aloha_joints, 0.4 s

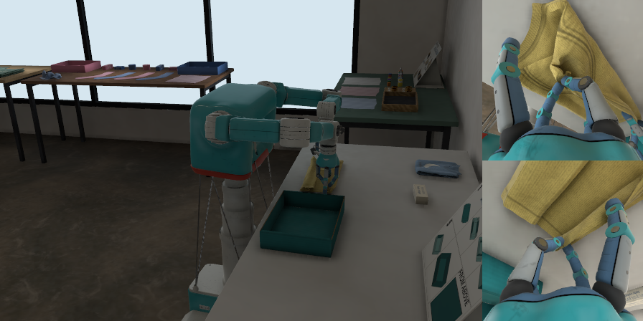R joints 94 43 -87 109 -87 76 -100, 410 -99 33, 0 0 -100, 100 7 0, 0, tips 0 -6 123, 78 0 120, 0 8 124, -78 0 121. L joints 72 47 -63 124 -97 97 93, 358 140 43, -1 0 -100, 100 6 -1, 0, tips 0 6 122, 78 0 121, 0 -6 122, -81 0 120. Torso joints 350. Base. Camera 699 -1791 781, -33 88 -35, 94 34 -4
[1.259, 0.813, -1.093, 2.158, -1.690, 1.688, 1.623, 0.00, 0.000, 0.006, 0.122, 0.078, 0.000, 0.121, 0.000, -0.006, 0.122, -0.081, 0.000, 0.120, 1.635, 0.745, -1.525, 1.894, -1.523, 1.319, -1.749, 0.00, 0.000, -0.006, 0.123, 0.078, 0.000, 0.120, 0.000, 0.008, 0.124, -0.078, 0.000, 0.121, 0.350, 0.000, 0.000, 0.000]

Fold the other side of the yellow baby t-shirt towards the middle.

[1.251, 0.810, -1.095, 2.239, -1.688, 1.697, 1.704, 0.34, 0.000, 0.028, 0.123, 0.096, 0.000, 0.109, 0.000, -0.028, 0.123, -0.094, 0.000, 0.110, 1.638, 0.763, -1.523, 1.980, -1.536, 1.318, -1.678, 0.33, 0.000, -0.028, 0.123, 0.096, 0.000, 0.109, 0.000, 0.027, 0.123, -0.095, 0.000, 0.110, 0.350, 0.000, 0.000, 0.000]
